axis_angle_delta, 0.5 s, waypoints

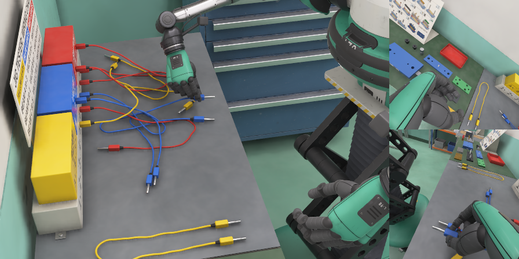R 307 -376 64, -34 13 -93, 42 91 -3, 2, tips 15 33 124, 16 57 126, 7 44 63, -10 40 57, -22 41 51. L 422 304 318, 14 -81 -57, -81 -42 40, 25, tips 15 -26 124, 21 -67 126, 4 -67 125, -12 -68 122, -27 -69 109. Base. Camera 804 770 939, -30 -72 -62, -91 41 -3

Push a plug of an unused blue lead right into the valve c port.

right position: 1.1 -1.0 6.1; rotation: 0.00 -0.01 -1.00 35.5; gripper: 0.0; thumb: 0.2 1.7 -0.6; index: 0.3 -1.7 -0.7; middle: 0.0 0.1 -0.1; ring: 0.0 0.2 -0.1; little: 0.0 0.0 0.0
left position: 0.0 0.0 0.0; gripper: 2.6; middle: 0.0 0.0 0.0; ring: 0.0 0.0 0.0; little: 0.0 0.0 0.0
base: 0.0 0.0 0.0
